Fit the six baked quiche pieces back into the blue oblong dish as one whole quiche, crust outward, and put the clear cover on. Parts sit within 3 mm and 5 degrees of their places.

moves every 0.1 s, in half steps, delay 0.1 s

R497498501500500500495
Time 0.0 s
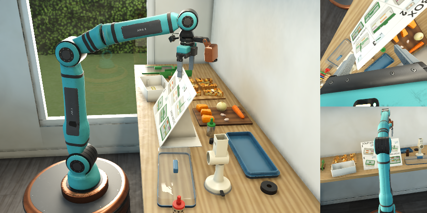C525 R529613576500600500549500587110

R503490517500498500500
R513478542499494497488
R529472579498488496500
R542474614497484493493
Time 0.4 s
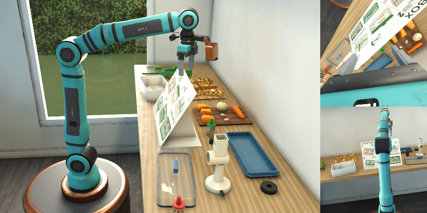C525 R530612579500600500547500588097

R553486641497482493500
R558498656497480493491
R560508659497478493500
R561518662498478492493
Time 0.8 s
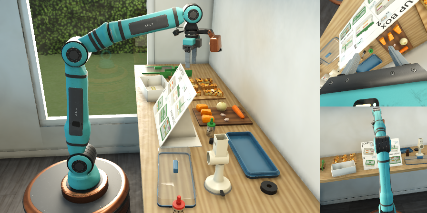C525 R538610599504600498539501592081

R561526662500478493500
R561532662500478493492
R560536659500478493500
R560540659500478493496
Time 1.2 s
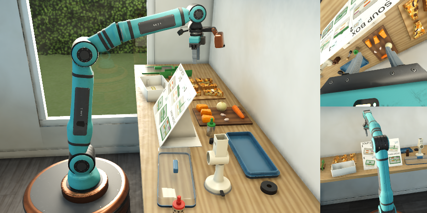C525 R548614624507600497528501596066

R559544658499480490500
R559546658501480491500
R560550657501480491500
R558552656501478491500
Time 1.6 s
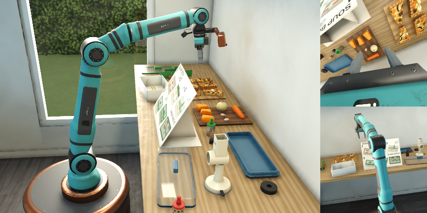C525 R557620648512599497517501598062

R559558654501478491500
R559560654501478491500
R557564653501478491500
R557566650500478493500
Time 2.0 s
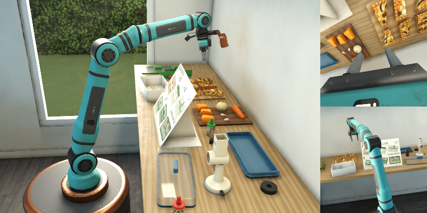C525 R566629672516599499506500600062

R555572649501478491500
R555574646501478491500
R554580643501480491500
R552584639503480492500
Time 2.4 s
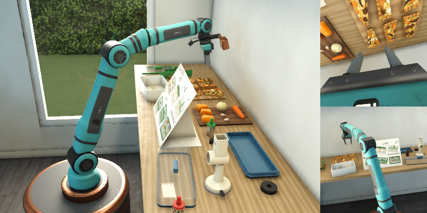C525 R574640694520598501494500600062

R547582625502482494500
R537572604502484494500
R525552571502488494500
hold
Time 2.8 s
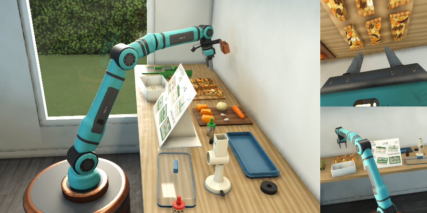C525 R581653713523597503485501599062

R503510517
hold
hold
hold
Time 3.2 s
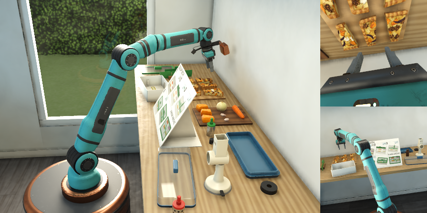C525 R582655716524597504483500599062

hold
R498496499
hold
R497492498
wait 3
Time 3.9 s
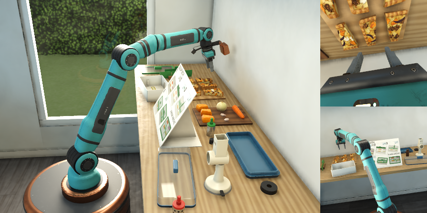C525 R582655716524597504483500599062

hold
R496528495500506500500
R495560489500512500500
R495586485500516500500
R494594484500518500500
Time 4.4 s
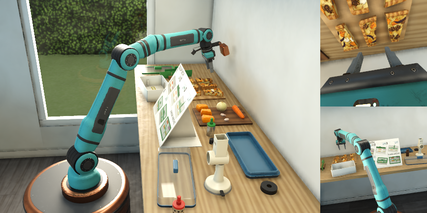C525 R582658716524597504485500599062

R496590488
R496580492500508500500
R495558497
hold
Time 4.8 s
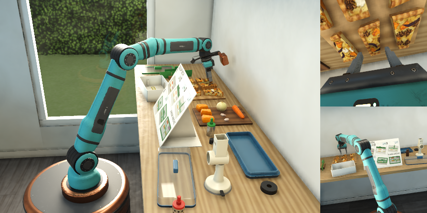C525 R582672714524597502492500600062

hold
hold
R498498499
hold
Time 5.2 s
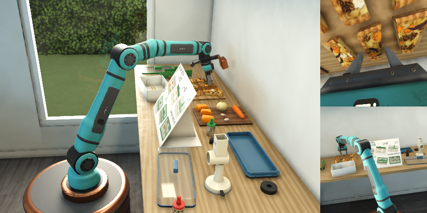C525 R582677714524597502493500600062

R498498499
R498510499
R498520499
R500520500
hold
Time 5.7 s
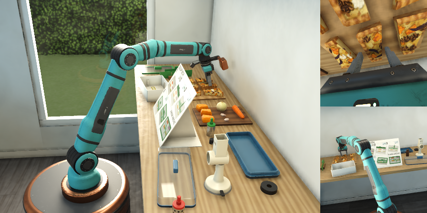C525 R582679714524597502493500600062

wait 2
R496498499
hold
R496498499500500500497
R497504501
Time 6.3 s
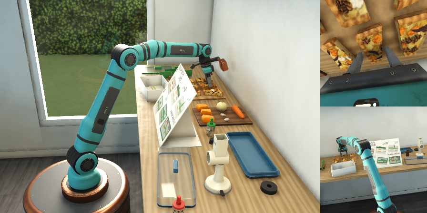C525 R582680714524597502493500600061

R497508501500500500497
R497508501
R497504498500500500497
R497500498
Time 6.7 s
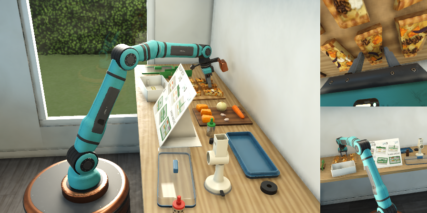C525 R582682714524597502493500600053

R497498498500500500497
hold
R498498499500500500497
hold
hold
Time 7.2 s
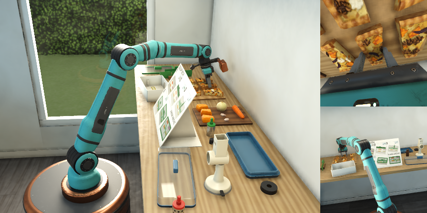C525 R582682714524597502493500600050

R497498501500500500497
R497500501
hold
R497500501501500498497
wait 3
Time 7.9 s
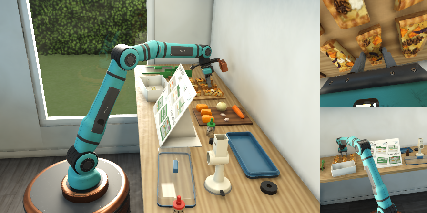C525 R582682714524597502493500600046

R498470499500500500497
R497442501500496500500
R497414501500468500500
R494398501500434500500
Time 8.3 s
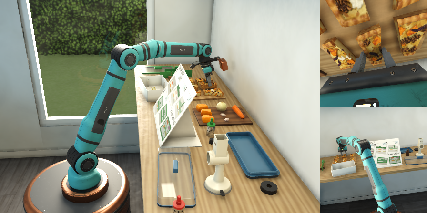C525 R582678714524597502492500600045

R495392504500402500500
R494388506500382500500
R493386507500372500497
R491386506502368501500
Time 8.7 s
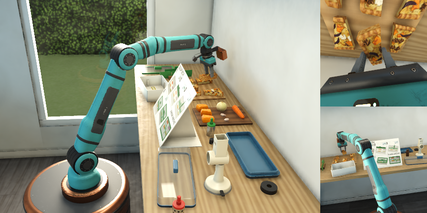C525 R582663715520597512447500585044

R491386503502368501500
R492388502502372501500
R492400502503386499500
R492418502503406499500
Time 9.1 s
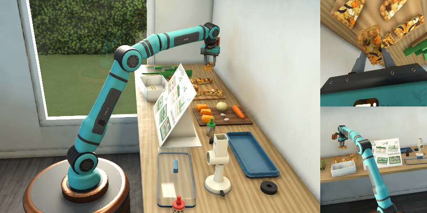C525 R581646716508597522405500532043

R493444500502438501500
R494468498500466500500
hold
hold
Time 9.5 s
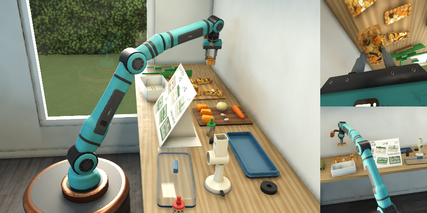C525 R580638716500597524400500499043

hold
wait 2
B502497500
B506492500
R497496498 B511485500
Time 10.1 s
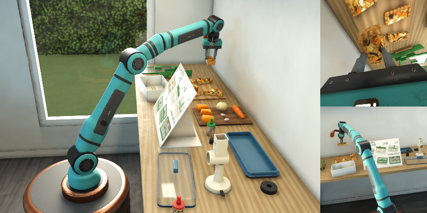C525 R580638716500597524400500498043

B516478500
B520472500
B525466501
B529461501
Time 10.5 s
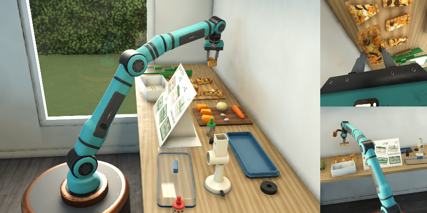C525 R581638706500597524400500498043

B532456501
B535452500
B538448500
B541444500
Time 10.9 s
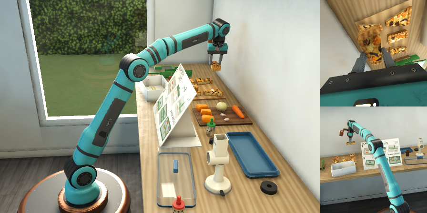C525 R584638685500597524400500497043

B543441500
B544439500
B545438500
B546437501
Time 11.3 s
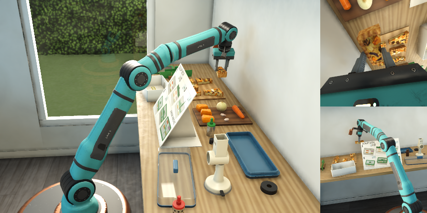C525 R587638657499597524400500497043

B546437501
B546438501
B544439500
B543441500
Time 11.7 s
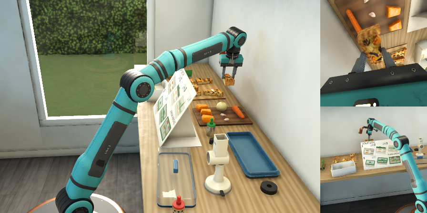C525 R591638626499597524400500497043

B541443500
B539447500
B536451500
B533455500
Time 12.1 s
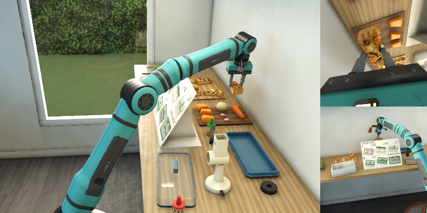C525 R594638598499597524400500497043

B529460501
B525465501
B521471500
B517477500
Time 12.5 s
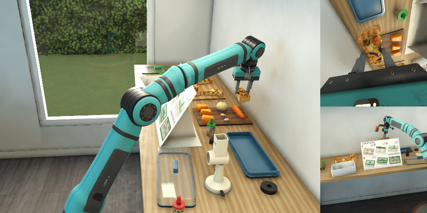C525 R597638578499597524400500497043

B512484500
B507491500
hold
hold
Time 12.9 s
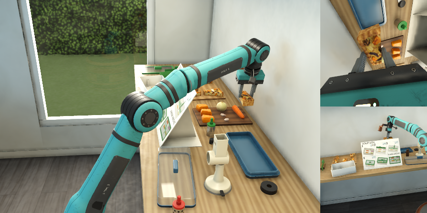C525 R598638569499597524400500497043

hold
hold
R495516489500474500500
R492540483500446500500
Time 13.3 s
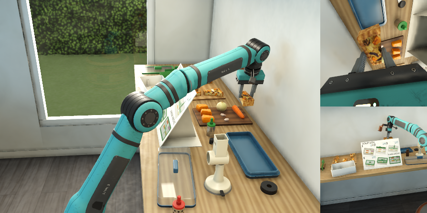C525 R598638569499597524400500497043

R489572473500412500500
R488592468500388500500
R485604464500372500500
R486610462500364500500
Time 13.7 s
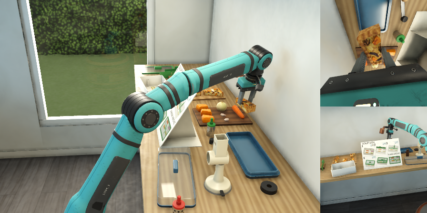C525 R597646566491597522407500462043

R488612461500362500500
R489608459499364502500
R489594459499380502500
R491576463499400502500
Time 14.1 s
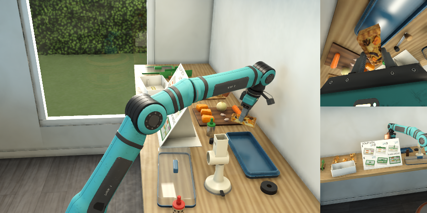C525 R596664560479597511454501411043

R493546474499434502500
R494524484
hold
hold
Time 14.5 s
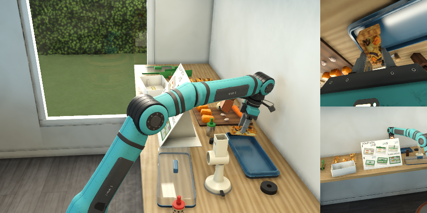C525 R595674556476597501497500400043

hold
R498496499
R499496502
R498500518501500498500
R495508533
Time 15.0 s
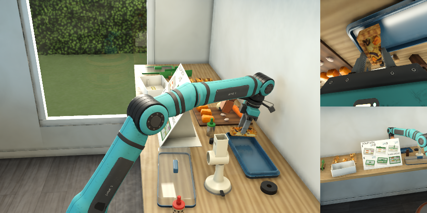C525 R595674555475597500498500400043

R494512534
R496516524
R498516511
R498518503
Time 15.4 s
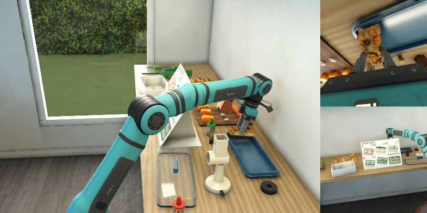C525 R594677560476597501498500400043

R497522501
R496524499
R497522498
R498516499
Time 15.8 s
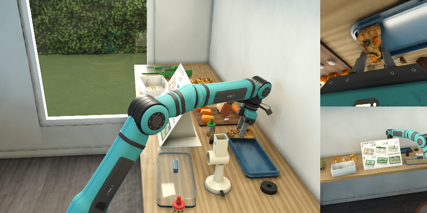C525 R594680560476597501498500400043

R501510498
R501506498500498500510
R500506500
hold
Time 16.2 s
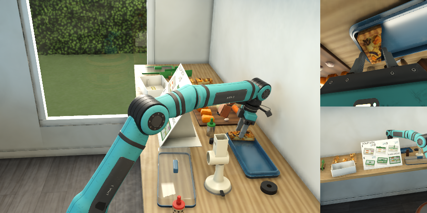C525 R595682560476597501499500400054

hold
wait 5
R496494499
hold
hold
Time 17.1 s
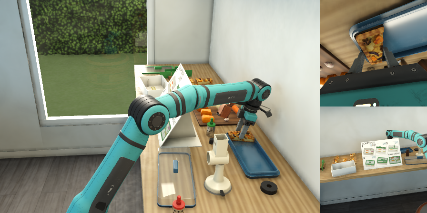C525 R594683560476597501499500400054

R498470499
R498448499498506499500
R497432501499534497500
R498432503500566500500
